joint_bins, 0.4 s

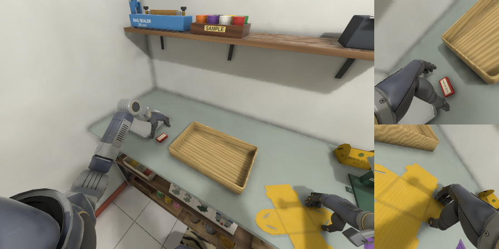R joints 97 24 -59 112 49 -93 -35, 375 -380 815, 0 -1 -100, 96 27 0, 54, tips 13 13 124, 21 81 125, 4 82 126, -12 76 122, -27 77 109. L joints 45 51 -43 79 49 -81 -20, 588 293 863, 0 0 -100, -91 42 0, 96, tips 15 12 123, 21 -106 124, 4 -106 125, -13 -107 122, -28 -104 102. Torso joints 499. Base. Camera 114 22 1372, 73 19 -66, 25 -97 0

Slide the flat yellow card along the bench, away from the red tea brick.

129 117 137 134 126 117 115 146 128 128 128 128 128 128 128 128 128 128 128 128 128 128 128 128 128 128 128 128 128 128 255 128 128 128 128 128 128 128 128 128 128 128 128 128 128 128 128 128 128 128
